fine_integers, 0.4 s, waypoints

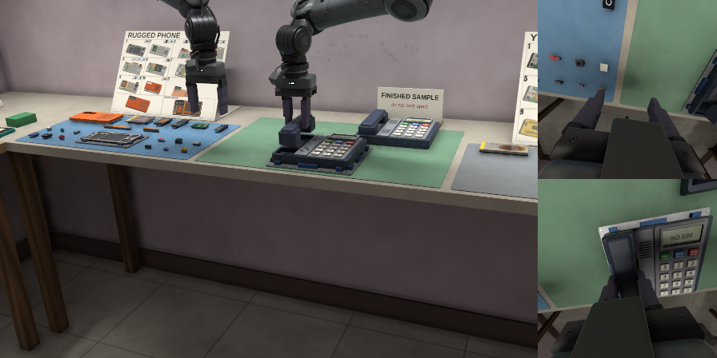R 301 61 81, 0 0 -100, 3 -100 0, 35. L 268 301 112, 0 0 -100, 1 -100 0, 78. Base. Camera -986 -480 494, 83 41 -38, 42 -91 -6
30125,6104,8131,31370,394,-12,3543,26829,30085,11218,31402,152,-50,7783,0,0,0

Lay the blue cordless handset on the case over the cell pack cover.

28940,6402,7043,31395,104,-55,3094,26844,30072,11238,31402,156,-42,7783,-1,4,0
